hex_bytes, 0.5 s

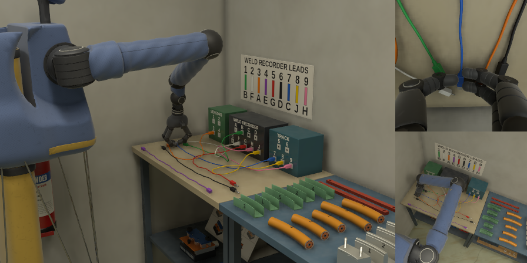R -122 730 2446, -6 98 21, -93 1 -36, 6, tips 0 -17 156, 15 11 159, -15 13 160. Base. Camera 739, 0 26 97, 100 2 0

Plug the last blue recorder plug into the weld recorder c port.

7A57C5742800800800FB6800800800800800800800800800800800800
